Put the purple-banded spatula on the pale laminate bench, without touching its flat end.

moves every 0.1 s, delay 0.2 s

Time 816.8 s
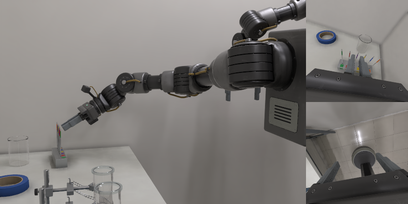C509 R585549580500600500597500525110e644459565 L415573557419550468463500593014e528528551

L498502499
hold
L500500500
hold
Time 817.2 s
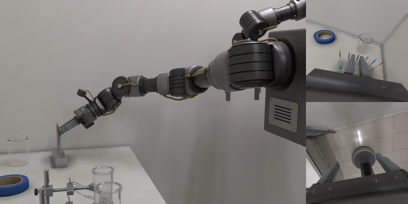C509 R585549580500600500597500525110e644459565 L413575557419550468463499593014e526529550

hold
L500499500500500500486
hold
hold
hold
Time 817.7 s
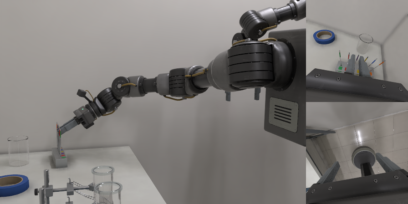C509 R585549580500600500597500525110e644459565 L413575556419550468463499593002e526529550

L501498500
L501493500
L501485500
L501476500
L501473500
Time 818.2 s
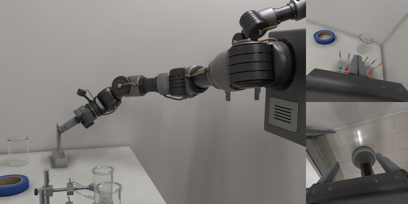C509 R584549580500600500597500525110e644459565 L413573557419550468463499593001e527528551

L501478500
L500486500
L500494499
hold
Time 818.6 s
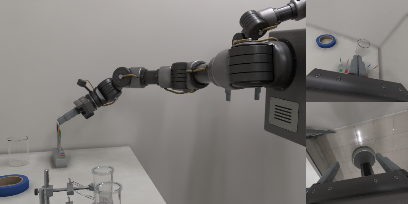C509 R585549580500600500597500525110e644459565 L413564557419550468463499593001e528523552

hold
hold
L502500501501499497500
L503501501503499494500
